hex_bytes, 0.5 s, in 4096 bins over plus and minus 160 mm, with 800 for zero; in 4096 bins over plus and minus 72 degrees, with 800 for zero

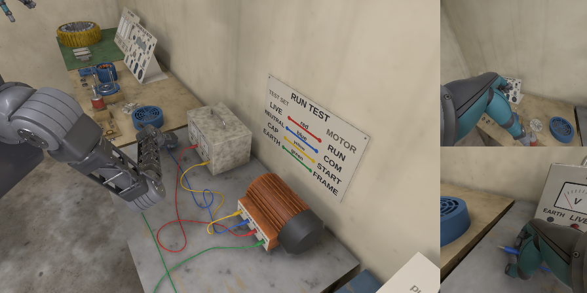R -256 843 998, -24 90 37, 83 0 56, 11, tips 18 28 106, 18 66 108, 7 43 74, -10 41 66. L -751 279 1121, 51 86 7, -24 22 -95, 96, tips 15 12 123, 21 -106 124, 4 -106 125, -13 -107 122. Base. Camera 840, 0 65 76, 100 0 0

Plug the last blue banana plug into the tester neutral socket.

800800800800800800F7A8038407FF80379A800800800800800800800800800800800800800000800800800800800800800800800800800800800800800
